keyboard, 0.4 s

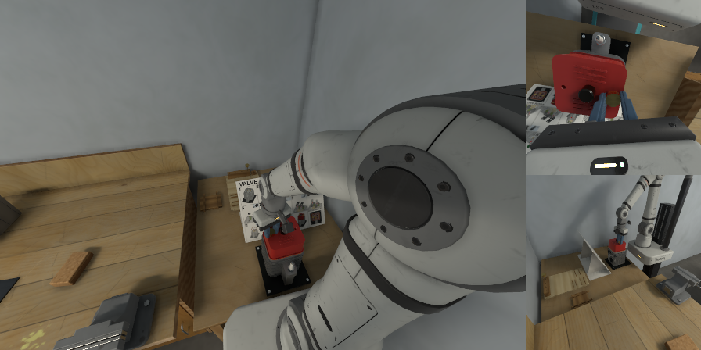R 29 543 342, -1 100 0, -87 0 -50, 25. Base. Camera 785, 0 64 77, 100 0 0

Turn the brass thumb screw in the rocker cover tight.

> r1 z15
